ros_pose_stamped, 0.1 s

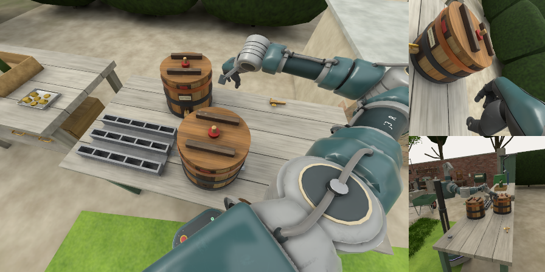R 499 -420 219, 3 -35 -94, 100 4 2, 20, tips 15 22 124, 15 71 125, 6 43 74, -10 40 66, -22 39 59. Base. Head -31 58. Camera 111 -42 629, 45 -27 -85, -52 -85 0
pose: {position: {x: 0.4986, y: -0.4203, z: 0.2192}, orientation: {x: 0.684, y: 0.707, z: -0.116, w: 0.134}}
gripper: {position: 0.0204}
thumb: {thumb_x: 0.0152, thumb_y: 0.0220, thumb_z: 0.1240}
index: {index_x: 0.0154, index_y: 0.0713, index_z: 0.1253}
middle: {middle_x: 0.0060, middle_y: 0.0434, middle_z: 0.0740}
ring: {ring_x: -0.0100, ring_y: 0.0404, ring_z: 0.0656}
little: {little_x: -0.0215, little_y: 0.0391, little_z: 0.0594}
base: {forward: 0.0000, left: 0.0000, turn_left: 0.000}
head: {pan: -0.548, tilt: 1.008}

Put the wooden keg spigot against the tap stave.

pose: {position: {x: 0.4934, y: -0.4809, z: 0.1929}, orientation: {x: 0.741, y: 0.636, z: -0.155, w: 0.145}}
gripper: {position: 0.0053}
thumb: {thumb_x: 0.0157, thumb_y: 0.0286, thumb_z: 0.1225}
index: {index_x: 0.0159, index_y: 0.0641, index_z: 0.1238}
middle: {middle_x: 0.0064, middle_y: 0.0435, middle_z: 0.0721}
ring: {ring_x: -0.0100, ring_y: 0.0404, ring_z: 0.0640}
little: {little_x: -0.0210, little_y: 0.0389, little_z: 0.0586}
base: {forward: -0.0001, left: -0.0001, turn_left: 0.000}
